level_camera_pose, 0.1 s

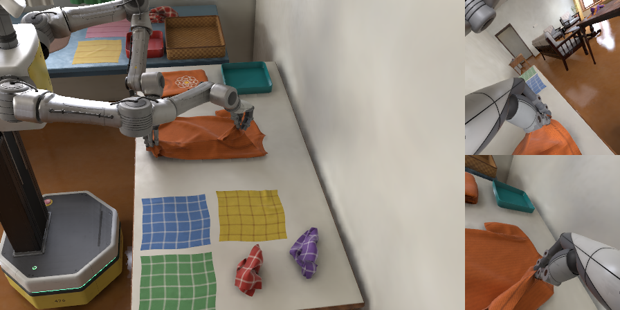R 51 1173 1451, 0 100 0, 68 0 74, 0, tips 17 44 135, 26 54 136, 6 51 136, -11 51 132. L -294 1206 1374, 0 99 -17, -3 17 98, 0, tips 17 -43 135, 25 -54 136, 7 -53 136, -11 -52 131. Base. Camera 1288, 1 68 74, 100 -2 0
R513793613500600500568500574000t500500500i500500500m500500500r500500500 L426802594500599483497517598000t500500500i500500500m500500500r500500500 B500500500

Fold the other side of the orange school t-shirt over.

R513795614t507547472i491472484m499486491 L426803591501598482497518598000t507454472i493526486m498516491
